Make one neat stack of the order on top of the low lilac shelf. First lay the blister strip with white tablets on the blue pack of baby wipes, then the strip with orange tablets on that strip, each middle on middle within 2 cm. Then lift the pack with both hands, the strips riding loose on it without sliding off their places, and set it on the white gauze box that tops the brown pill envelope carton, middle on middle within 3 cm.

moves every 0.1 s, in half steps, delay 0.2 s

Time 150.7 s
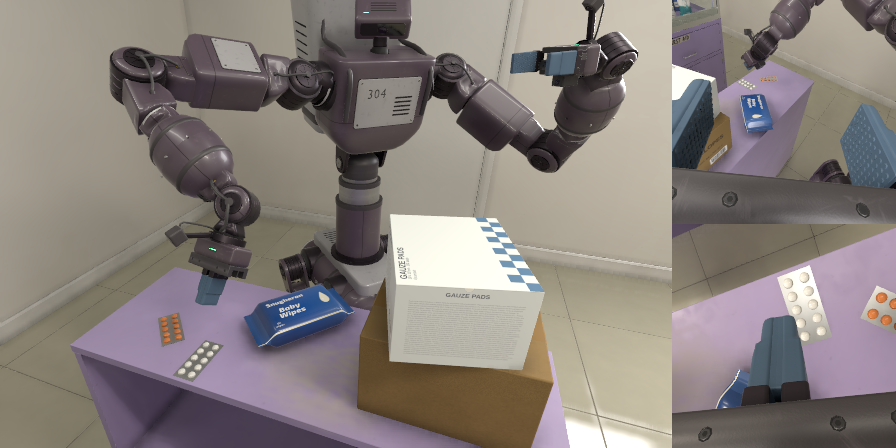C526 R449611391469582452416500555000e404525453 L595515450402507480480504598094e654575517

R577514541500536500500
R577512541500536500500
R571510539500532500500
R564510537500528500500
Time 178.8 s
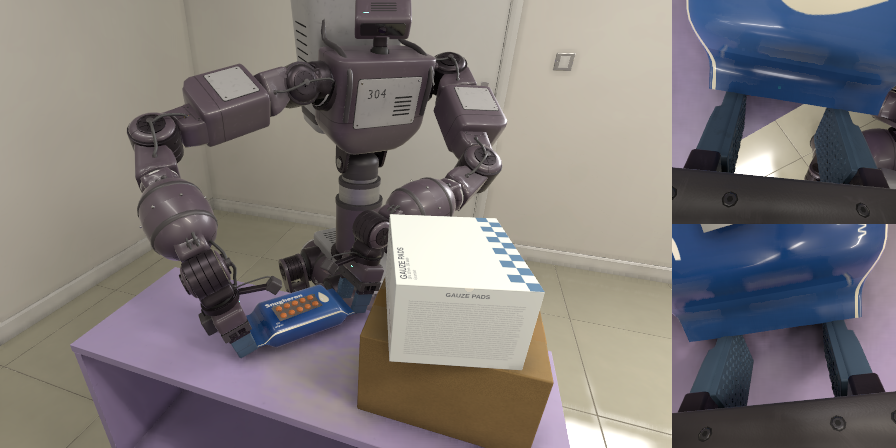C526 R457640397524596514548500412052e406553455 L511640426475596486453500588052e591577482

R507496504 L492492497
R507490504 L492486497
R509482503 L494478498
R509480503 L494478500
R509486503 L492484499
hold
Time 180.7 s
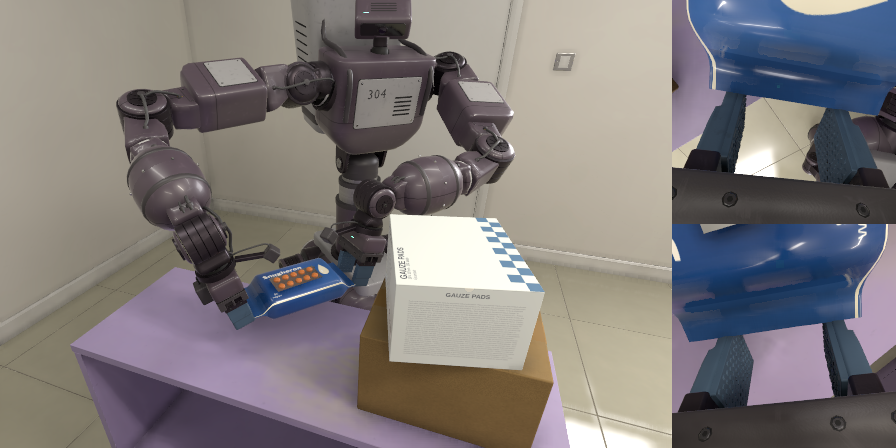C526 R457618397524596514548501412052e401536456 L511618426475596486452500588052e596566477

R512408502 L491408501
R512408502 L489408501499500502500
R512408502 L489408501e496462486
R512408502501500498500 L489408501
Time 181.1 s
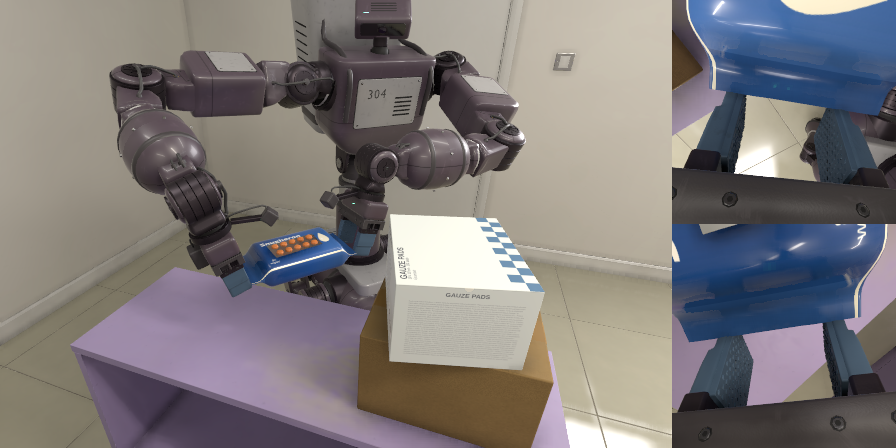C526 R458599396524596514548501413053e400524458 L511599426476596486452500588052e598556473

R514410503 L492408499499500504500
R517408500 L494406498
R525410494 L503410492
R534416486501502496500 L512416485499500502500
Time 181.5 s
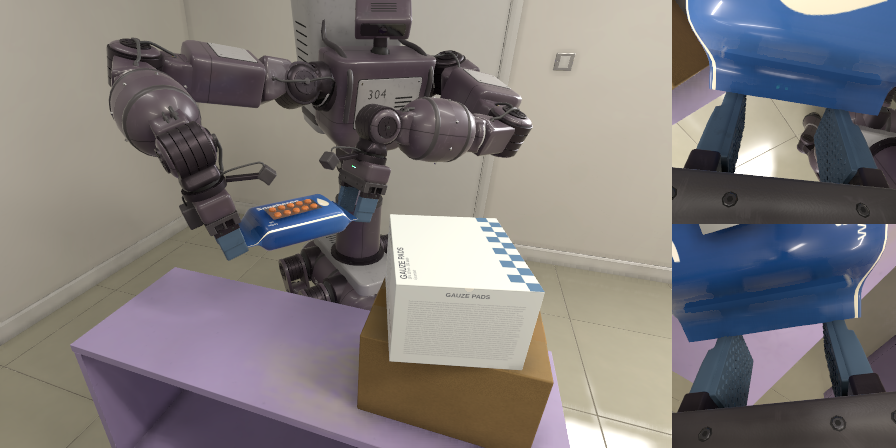C526 R458580396523596514549501413053e400514460 L511580426475596486451500587052e599547471

R548426476 L524426474
R560438466501502496500e529542453 L535436466499500502500e504476495
R571456459 L548454459e519478500
R577470454501502498500 L554470453499500504500
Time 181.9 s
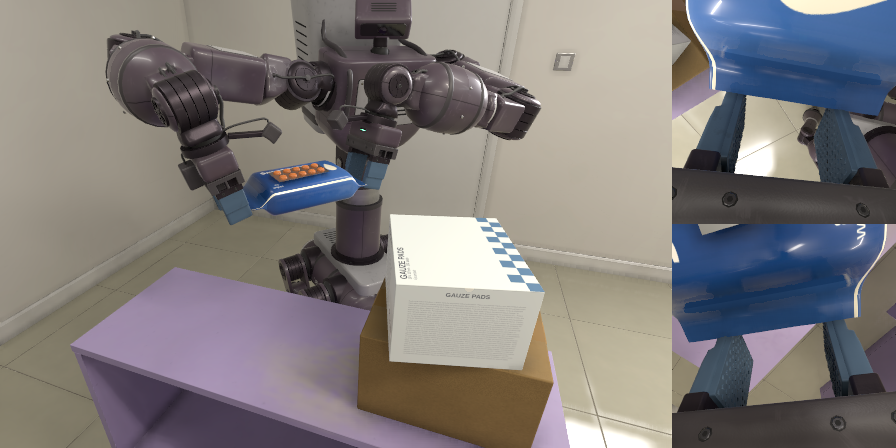C526 R464564392523596514550501413053e404518454 L517563422476596486450500587052e601539470

R580484451501500498500 L557482450
R580494451 L559492451499500502500
R582500452 L559498451
R581500449 L559500451497500501500
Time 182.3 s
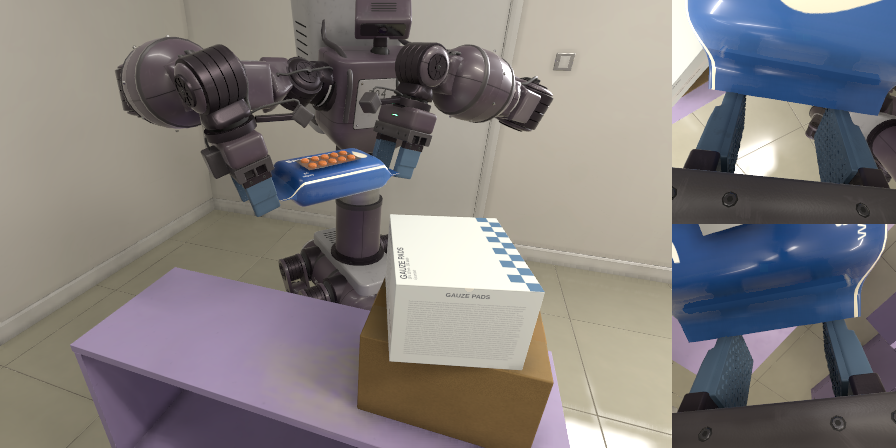C526 R480559380523596515551501414053e416529440 L532558411476596486449500586052e608535471

R583500450501500498500 L559500451
R581500449 L559502451497500501500
R581502449 L560502449
R580502451 L560500449499500502500
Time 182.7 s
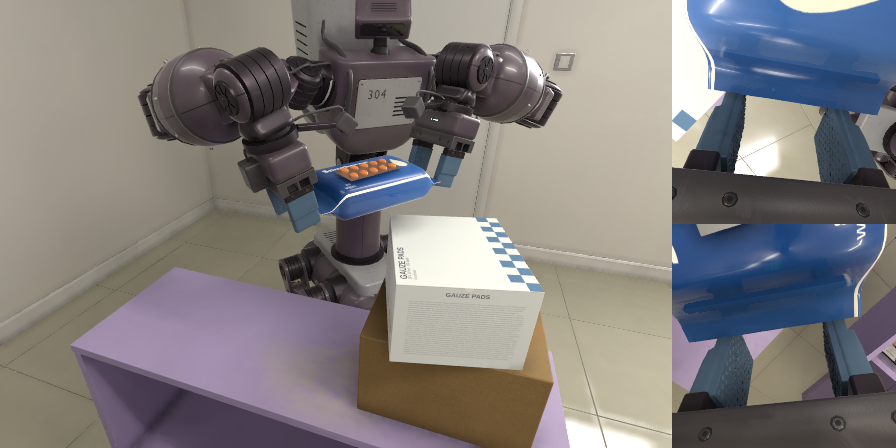C526 R493559370523596516553502415053e433534429 L545558402476596486448500585052e612534472

R579500453501500498500 L559500452
R575500454 L555500456497498501500
R567500459 L548500459
R555500468499502497500 L537498466
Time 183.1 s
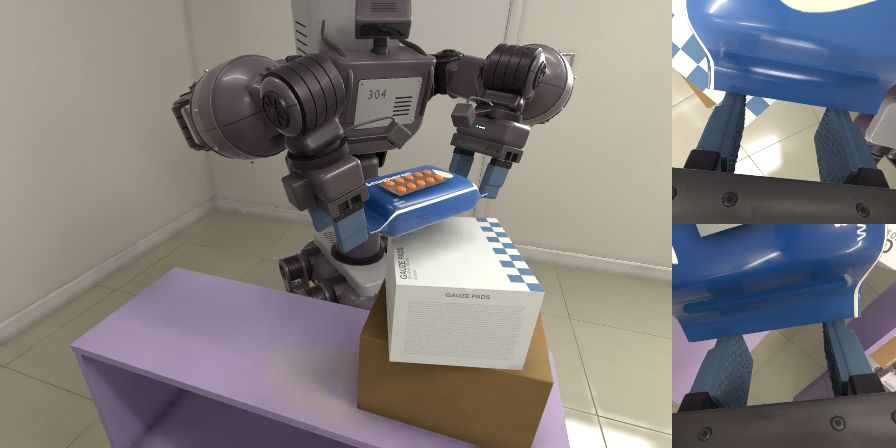C526 R508560359522596516554502416053e452534421 L560559391476596486447499585052e612532472

R544498477 L526498475
R533498484 L515498482
R522496493501502498500 L506498489
L495498496
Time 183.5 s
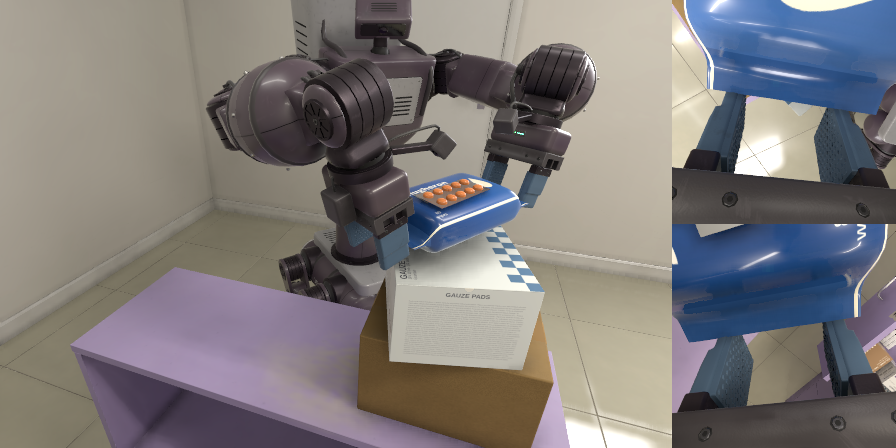C526 R518561352523596516554501416053e465533418 L569559385476596485446500584052e611530471

hold
hold
hold
R509502503 L492508499
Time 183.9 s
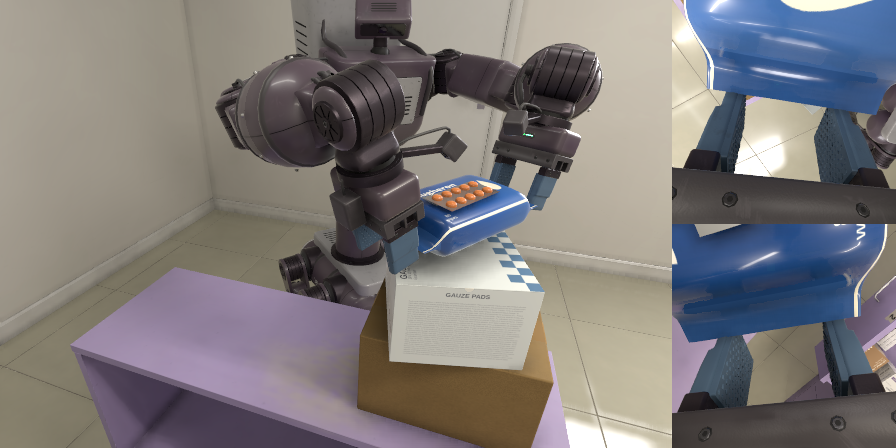C526 R519561351523596516554501416053e466532418 L570559384476596485446500584052e611529471

R507510504 L491516501
R507518504 L491524501
R507520504 L489526501
R507518504 L489524501
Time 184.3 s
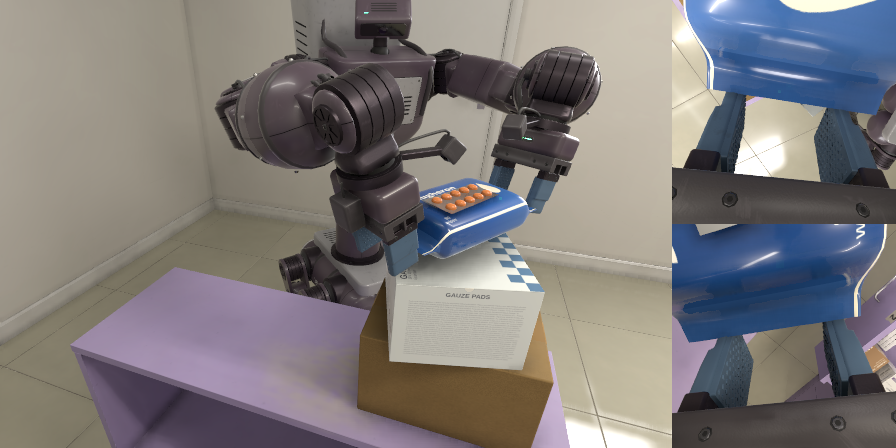C526 R519563351523596516554501416053e465534418 L569562384476596485446500584052e611531471

R507514504 L491518501
R507512504 L491512501
R507510504 L492510499
R508506503 L492506499
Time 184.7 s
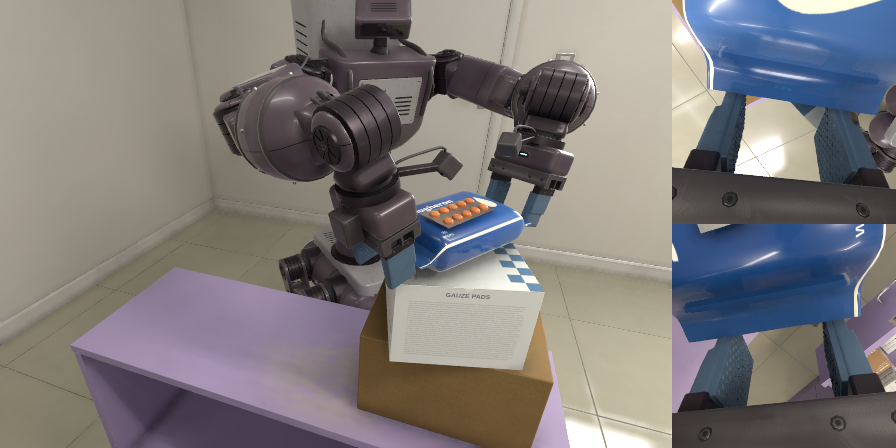C526 R518567351523596516554501416053e464536418 L569567385476596485446500584052e612534472

hold
L492500499
hold
L494498500
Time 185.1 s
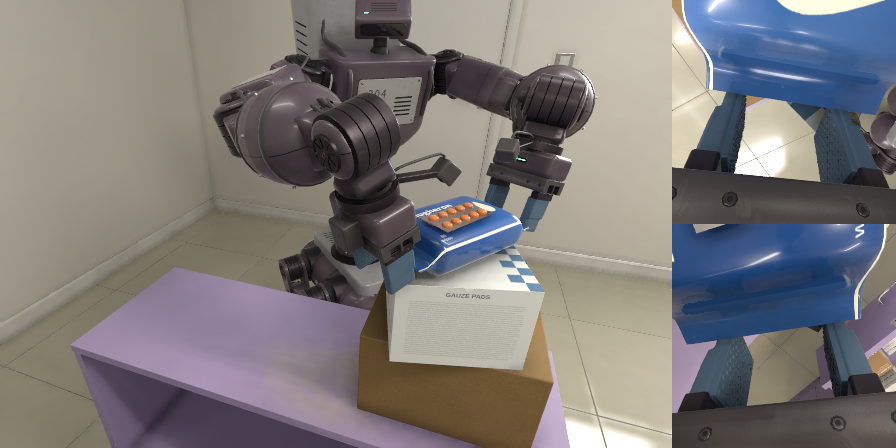C526 R518568351523596516554501416052e464536418 L569569385476596485447500584052e612535472

R499498497 L501498504e506510502
R492498493 L509498510
R482496490 L519498513
R479494488 L521494513
R479488487 L521486513
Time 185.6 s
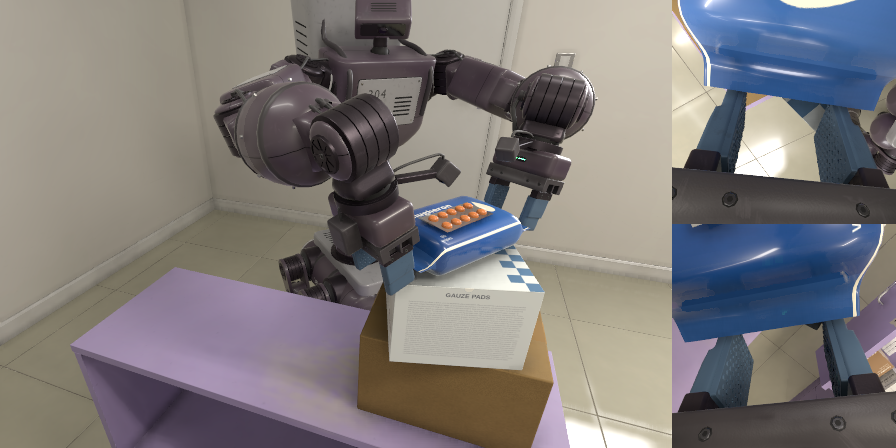C526 R517568351523596516553501415052e464536418 L570568386476596484447500585052e615536473

R477480486 L524476517
R472464490 L527460526
R458452494 L529448539
R437460510 L527450562
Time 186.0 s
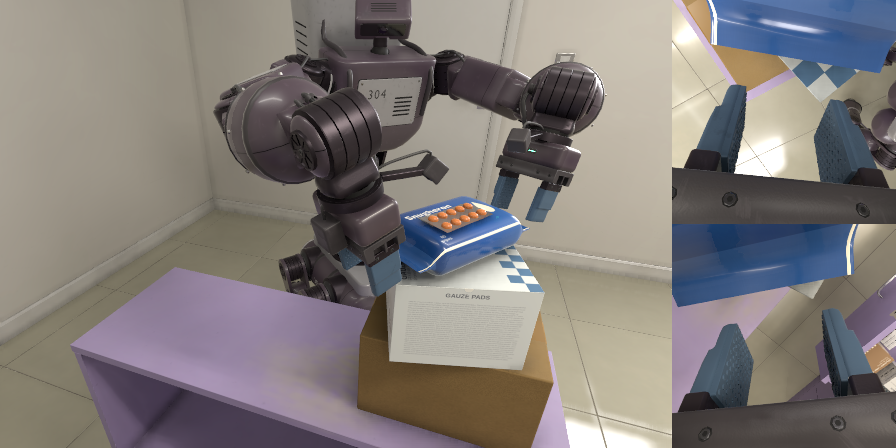C526 R513565348524596516553501415052e464533418 L575565389476596484447500585052e622535475

R421478526 L525462581
R414492536 L525470589
R415496538 L522472590
R415498538 L521476587
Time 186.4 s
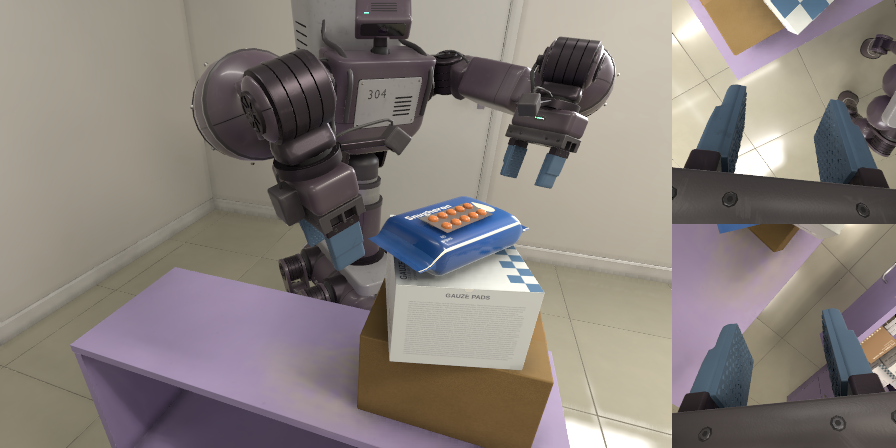C526 R498558351524596516553501415052e449531422 L581555403476596484447500585052e637535483

R415498538 L519478580
R415498538 L515484560
R415498538 L509488541
R418498535 L504494520
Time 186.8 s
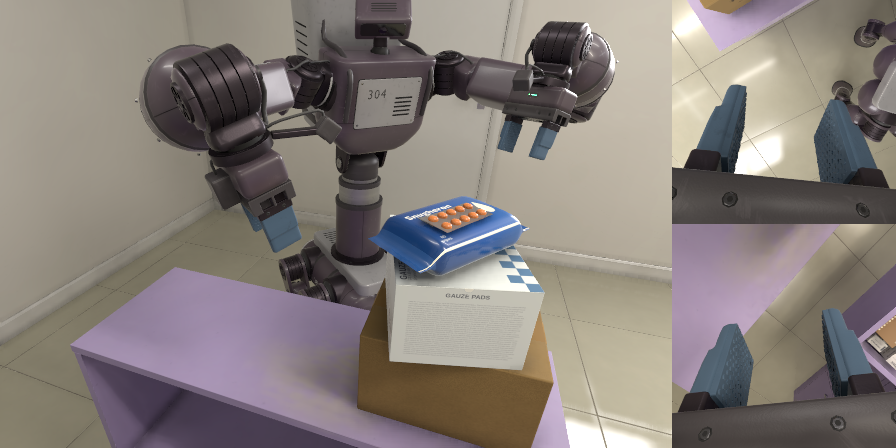C526 R480558359524596516553501415052e430531430 L586550421476596484447500585052e649535492

R428498530
R445498524 L500502500500500500500
R465500516
R482500509 L502500501
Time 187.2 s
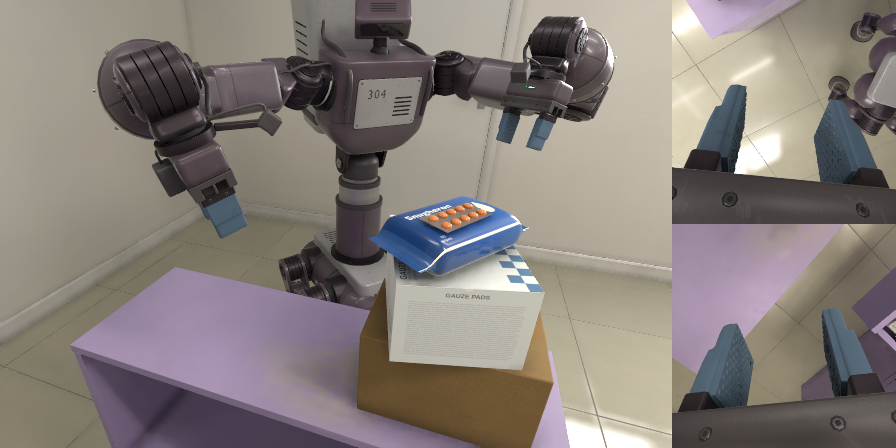C526 R463558367524596516553501415052e418527439 L586548425475596485447500585052e650535493

hold
hold
hold
R498500499
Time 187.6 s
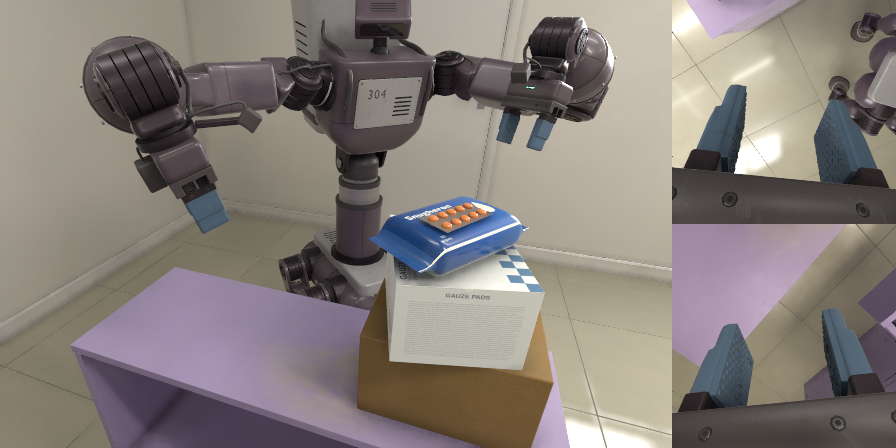C526 R460558368524596516553501415052e416526441 L587548425475596484447500585052e650535494

hold
R500500500
hold
hold
hold
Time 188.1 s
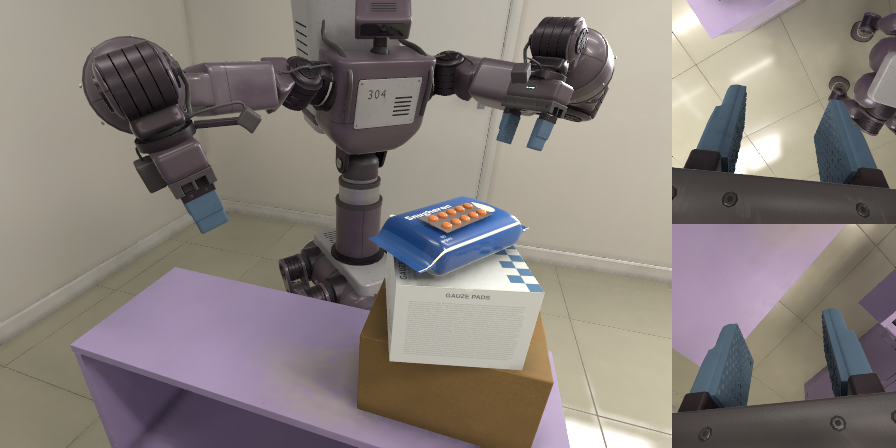C526 R460558368524596516553501415052e416526441 L587548425475596484447500585052e650535494

hold
hold
hold
hold
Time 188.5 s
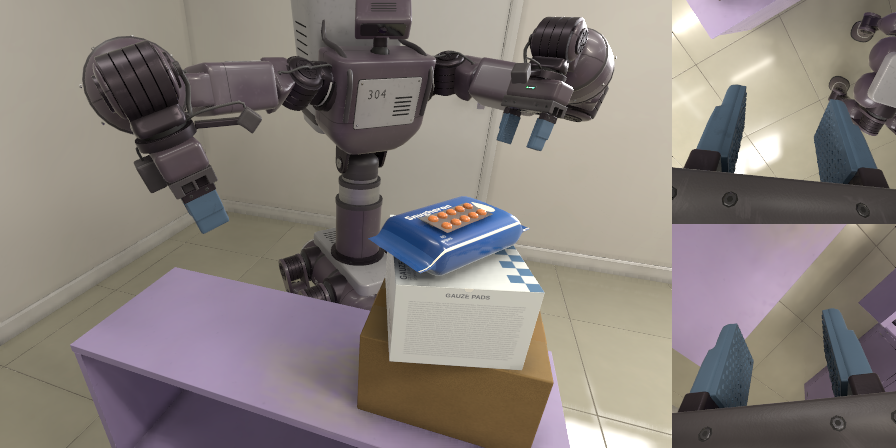C526 R460558368524596516553501415052e416526441 L587548425475596484447500585052e650535494

done
